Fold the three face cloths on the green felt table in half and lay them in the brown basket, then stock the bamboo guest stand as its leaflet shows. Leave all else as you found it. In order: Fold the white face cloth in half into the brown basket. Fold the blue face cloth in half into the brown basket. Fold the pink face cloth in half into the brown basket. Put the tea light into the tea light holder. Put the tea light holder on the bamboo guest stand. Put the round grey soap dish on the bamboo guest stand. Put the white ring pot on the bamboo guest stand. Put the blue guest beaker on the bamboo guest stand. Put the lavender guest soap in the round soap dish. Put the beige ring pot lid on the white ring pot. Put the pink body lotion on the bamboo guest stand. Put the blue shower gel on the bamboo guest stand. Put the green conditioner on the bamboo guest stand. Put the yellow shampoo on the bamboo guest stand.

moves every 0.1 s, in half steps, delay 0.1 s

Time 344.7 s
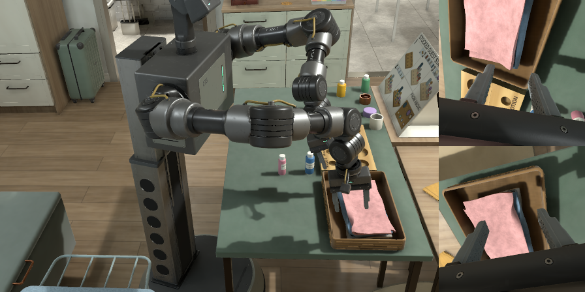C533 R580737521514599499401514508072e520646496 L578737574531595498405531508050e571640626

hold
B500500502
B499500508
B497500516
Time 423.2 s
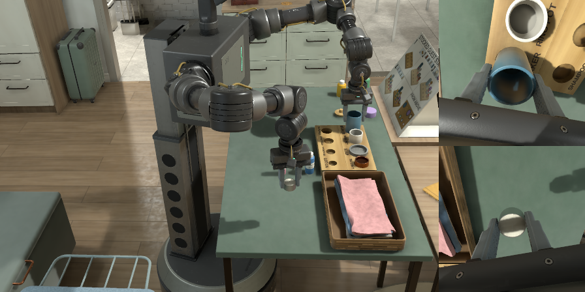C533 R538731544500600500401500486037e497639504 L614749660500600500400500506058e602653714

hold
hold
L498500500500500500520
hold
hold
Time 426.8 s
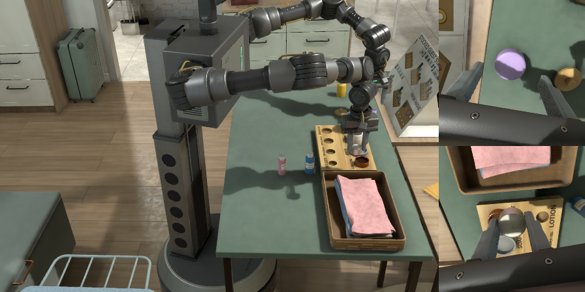C533 R601738596500600500400500494037e552647566 L640752697500600500400500506081e599656735

R526530529 L500502500
R524530525500504498500
R519530522
R514524516
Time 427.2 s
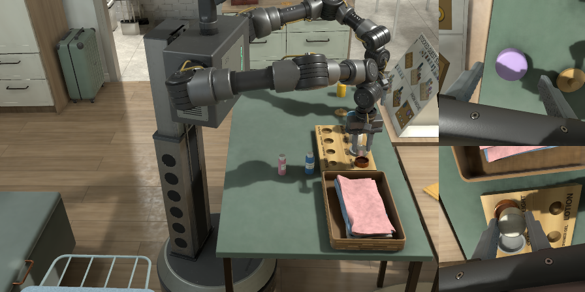C533 R607743602499600500400499496037e555653576 L640753697500600500400500506081e600657735

R510516511
R505506503
R502502502502502500500
hold
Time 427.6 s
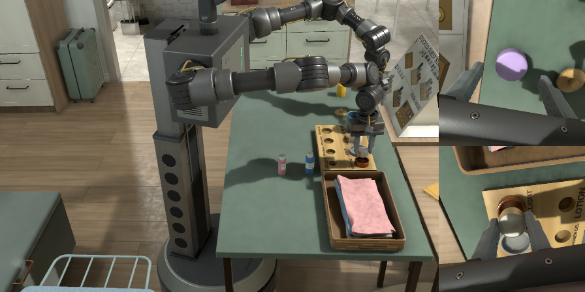C533 R609747604500600500400500497037e556657580 L640753697500600500400500506081e600657735

R500500500500500500500
hold
hold
R500504500
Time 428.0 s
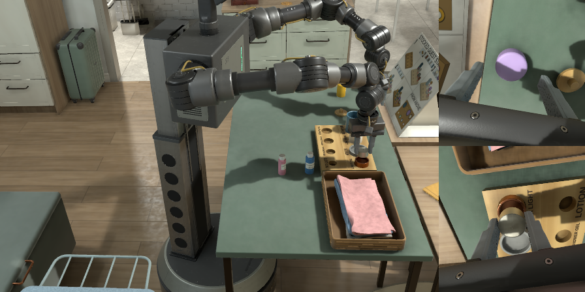C533 R609747604500600500400500497037e556657580 L640753697500600500400500506081e600657735

R500508498
R500512498
R502514500 L500500500
R500516500
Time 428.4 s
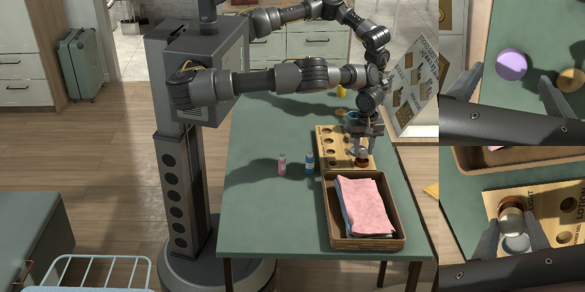C533 R609748604500600500400500497037e556658580 L640753697500600500400500506081e600657735

R500516500
R500516498
R500514500
R500512500
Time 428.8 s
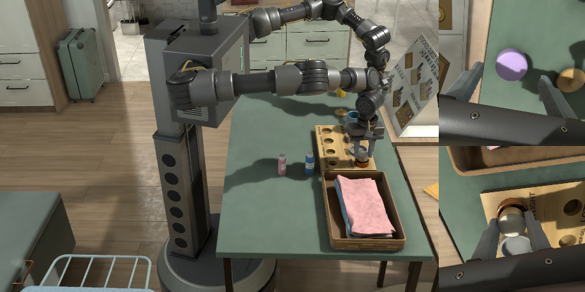C533 R610752604500600500400500497037e556660581 L640753697500600500400500506081e600657735

R500508500
hold
hold
hold
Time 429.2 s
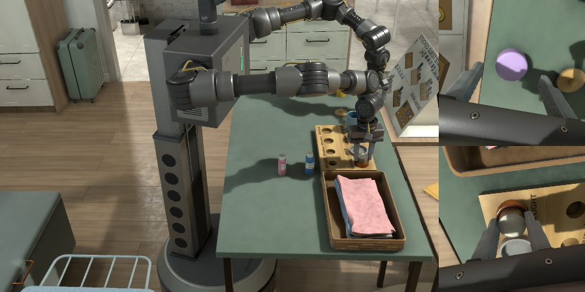C533 R610754604500600500400500497037e556662581 L640753697500600500400500506081e600657735

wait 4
R498500498
R498504498
R500506500
R500508500
R500506500
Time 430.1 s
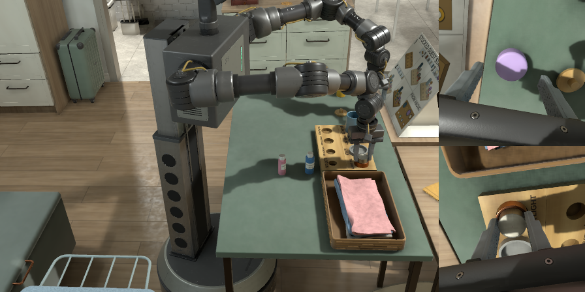C533 R610754604500600500400500497037e556662581 L640753697500600500400500506081e600657735

R500506500
hold
hold
hold
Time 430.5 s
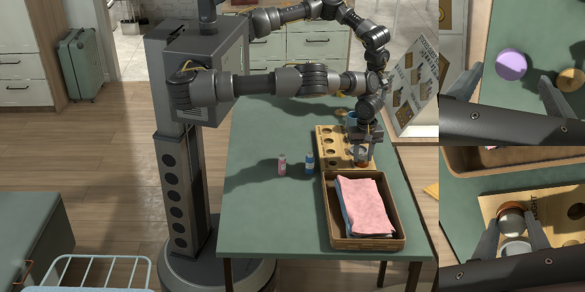C533 R610755604500600500400500497037e556662581 L640753697500600500400500506081e600657735

R500502500500500500517
R500500500
hold
hold
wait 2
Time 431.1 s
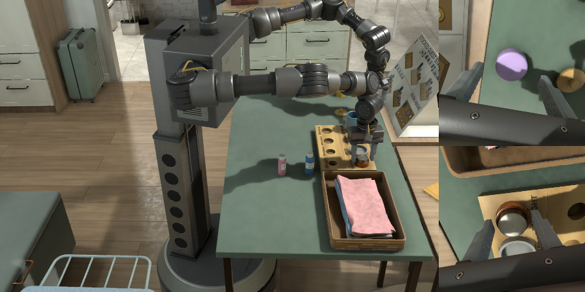C533 R610755604500600500400500497054e556662581 L640753697500600500400500506081e600657735

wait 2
R498492500 L500504500
R498482500 L500508500500500500497
R498468498 L500514500
R498462498 L500518500
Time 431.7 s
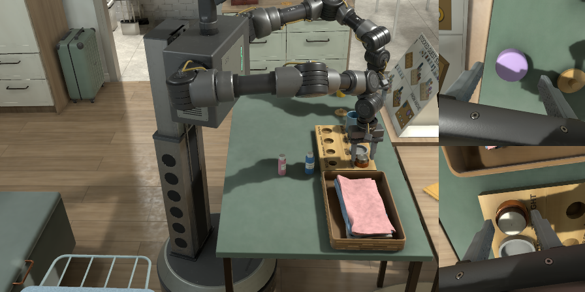C533 R610753604500600500400500497054e556661581 L640754697500600500400500506081e600657735

R498460500 L498524500500500500497
R496464501 L498526500500500500495
R488470500 L500524500
R479472497 L500522500
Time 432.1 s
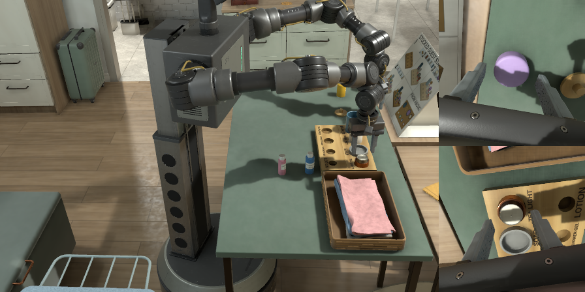C533 R609746604500600500400500497054e555656579 L640758697500600500400500506073e600660734

R465476493 L500516500
R450476491 L500510500
R436478489 L500504500
R424478488
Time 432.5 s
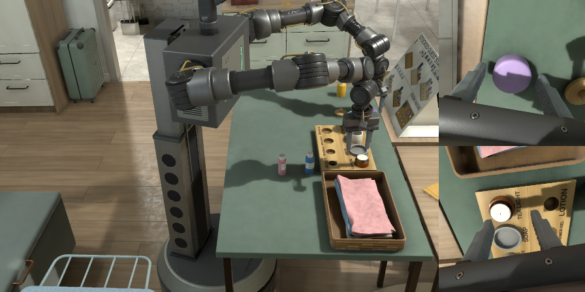C533 R603741603500600500400500497054e553650571 L640762697500600500400500506073e600662733

R415480488
R409480486
R407484487
R406484489
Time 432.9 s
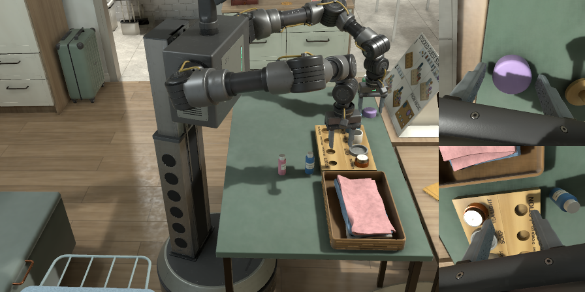C533 R586736601501600500400501497054e549645557 L640762697500600500400500506073e600663733

R406488491
R410490494
R419494497
R425496500
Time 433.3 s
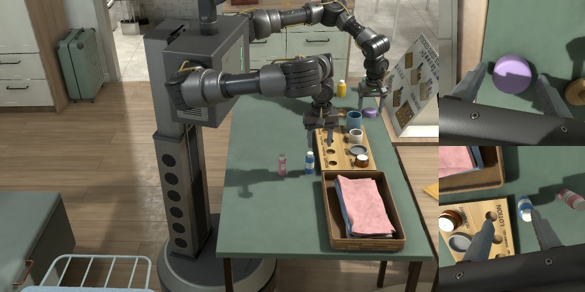C533 R568734599501600500400501497054e544642547 L640762697500600500400500506073e600663733

R432502503e493492491
R435508509
R437518513
R438524517500500502497
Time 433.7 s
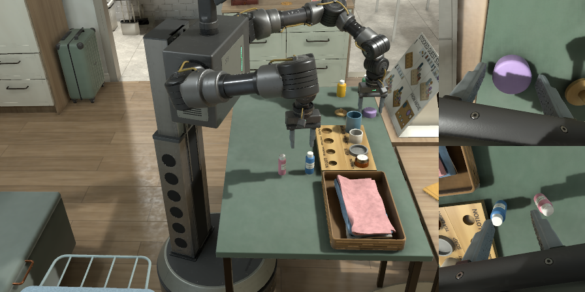C533 R553734600501600500400501497054e542641545 L640762697500600500400500506073e600663733

R441526514
R449524513
R461518511
R475514508
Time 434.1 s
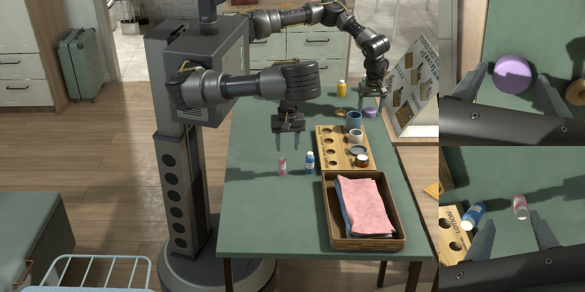C533 R542739603500600500400500497051e545645548 L640762697500600500400500506073e600663733

R486508504
hold
hold
L498500500500500500497
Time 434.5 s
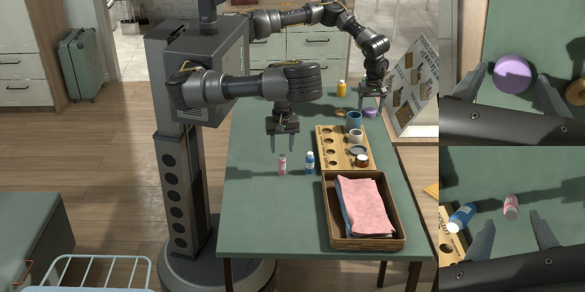C533 R538741604500600500400500497051e546647549 L640762697500600500400500506073e600663733

hold
L500500500
L500500500500500500497
hold
L500500500500500500497
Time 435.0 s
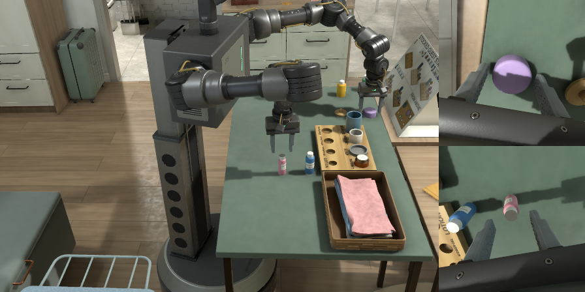C533 R538741604500600500400500497051e546647549 L640762697500600500400500506067e600663733

hold
L500500500500500500497
hold
L500500500500500500497
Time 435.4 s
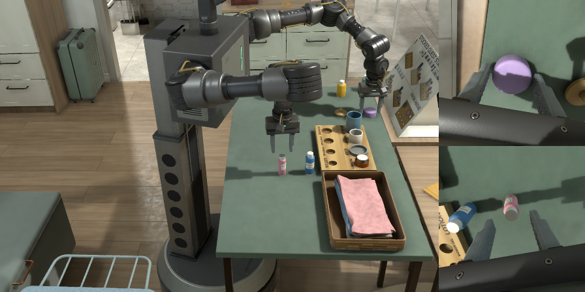C533 R538741604500600500400500497051e546647549 L640762697500600500400500506061e600663733

hold
L500498498500500500497
hold
L500498500500500500497
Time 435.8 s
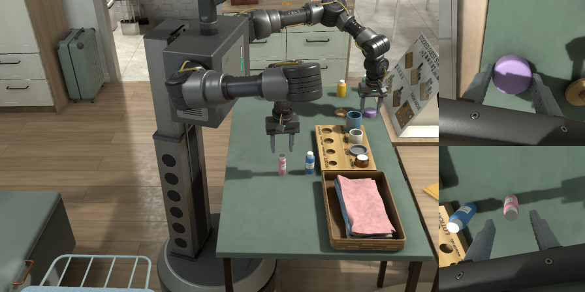C533 R538741604500600500400500497051e546647549 L640762697500600500400500506055e600663733

L498500500
L498500500500500500497
hold
L500500500500500500497
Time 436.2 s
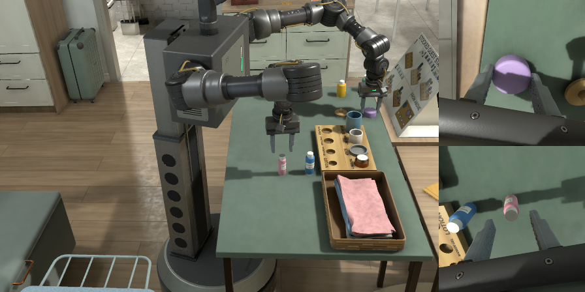C533 R538741604500600500400500497051e546647549 L640762697500600500400500506051e600663733

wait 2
L500492500
L500480498
L499464496
L497454494
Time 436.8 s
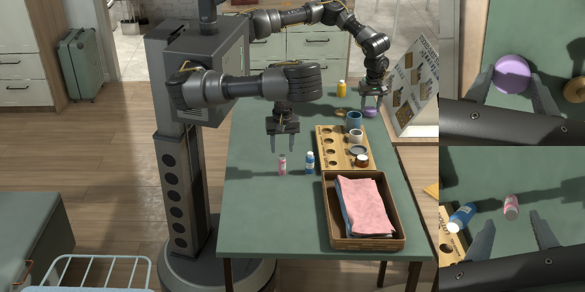C533 R538741604500600500400500497051e546647549 L640760697500600500400500506051e600662734

L497444492
L495440491
L497442490
L494448489
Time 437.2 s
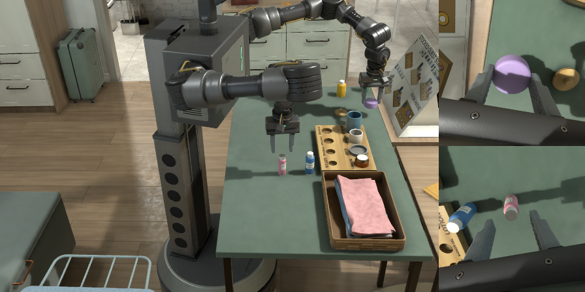C533 R538741604500600500400500497051e546647549 L640749695500600500400500506051e599656735

L491454479
L487458467e498470486
L481462450e502470471
L475462437
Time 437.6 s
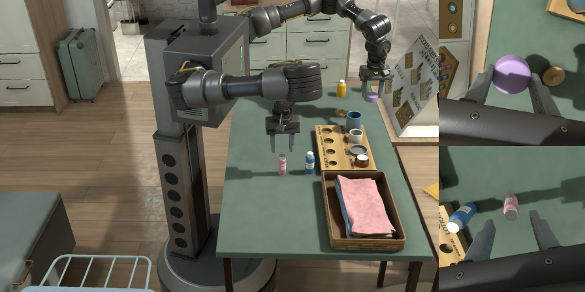C533 R538741604500600500400500497051e546647549 L638740691500600500400500506051e599650734

L471466425
L469472422
L469478420
L469484420e504478439
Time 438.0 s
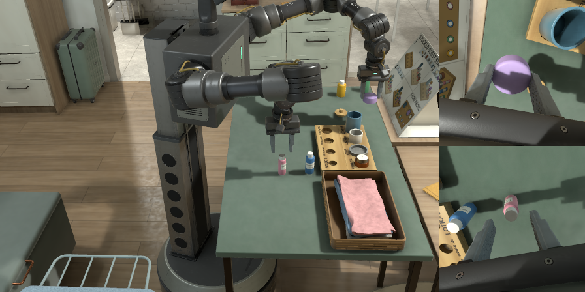C533 R538741604500600500400500497051e546647549 L632733676500600500400500506051e600646726

L467494420e501474435
L466498418e501484435
L466500414e501494433
L465504410
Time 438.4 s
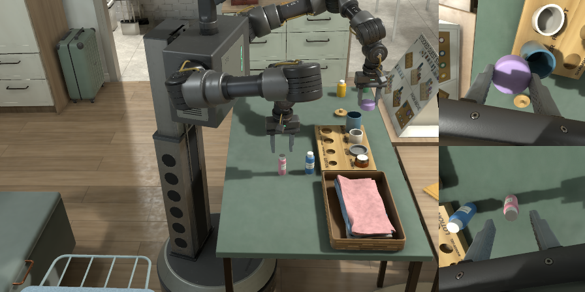C533 R538741604500600500400500497051e546647549 L625732659500600500400500506051e600642713

L463506410
L463506408
L466506416
L469506422
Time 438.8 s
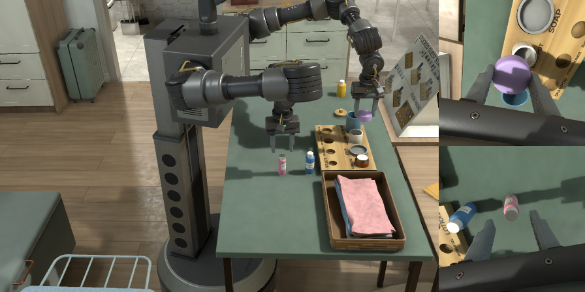C533 R538741604500600500400500497051e546647549 L618733641500600500400500506051e600643698

L475508439
L481510452
L487514465
L492518473
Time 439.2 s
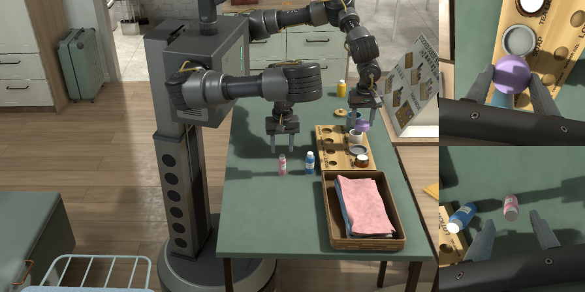C533 R538741604500600500400500497051e546647549 L613735629500600500400500506051e598645686

L493528479
L493534481
L494536483e497518478
L496532486
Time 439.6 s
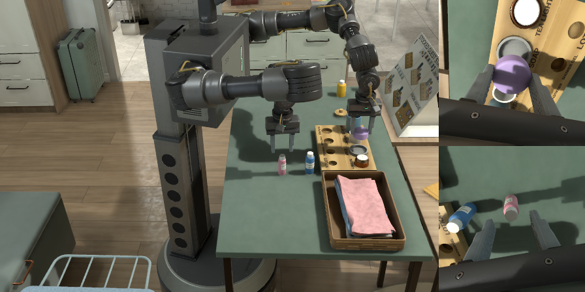C533 R538741604500600500400500497051e546647549 L611741624500600500400500506051e598649681

L497526490
L497518494
L500508498
hold
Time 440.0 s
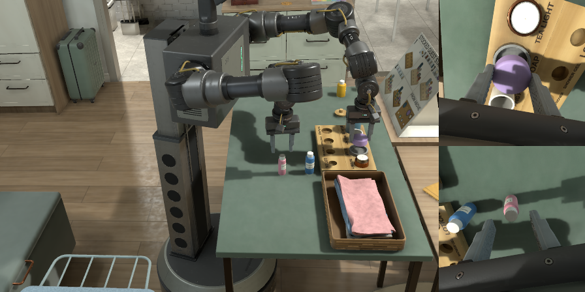C533 R538741604500600500400500497051e546647549 L611746623500600500400500506051e597652678

L500500500
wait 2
L498504500
L498510498
L500516498
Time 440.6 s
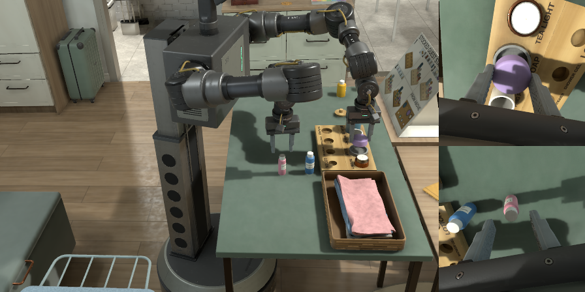C533 R538741604500600500400500497051e546647549 L611746623500600500400500506051e597653678

L500518498
L500518500
L500518500
L500516500
